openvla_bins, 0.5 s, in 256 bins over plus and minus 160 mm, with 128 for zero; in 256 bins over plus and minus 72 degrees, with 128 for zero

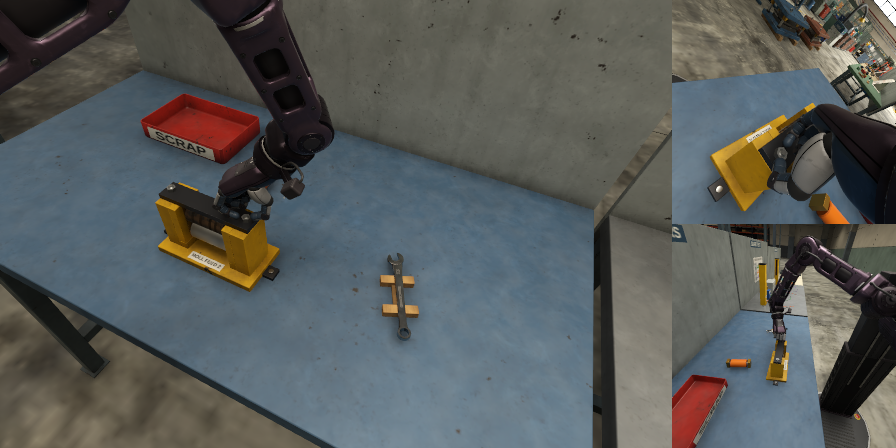R -144 -8 621, -5 69 72, -100 -9 2, 8, tips 14 25 90, 15 54 92, 6 37 62, -8 34 54, -17 32 49. Base. Camera 573, 5 -69 -72

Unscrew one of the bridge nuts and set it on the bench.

129 128 128 127 148 149 13 128 130 128 128 124 128 128 128 128 128 127 129 128 128 128 128 128 128
